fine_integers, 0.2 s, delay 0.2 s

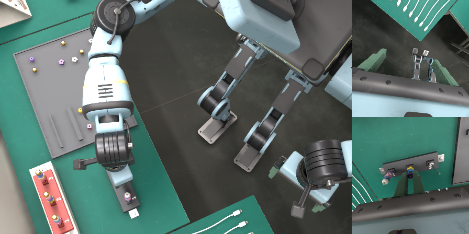R 630 -86 883, 1 0 -100, -42 -91 0, 13. L 426 284 1056, 0 0 -100, 0 -100 0, 110. Base. Camera 833 216 2099, -32 -22 -92, -64 76 4
62991,-8597,88251,-30639,6770,-81,1349,42617,28393,105579,-31414,-6,-11,11000,0,0,0

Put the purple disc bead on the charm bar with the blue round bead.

62968,-8600,86702,-30631,6769,-91,2849,42615,28398,105581,-31411,-6,-12,11000,-1,-11,0
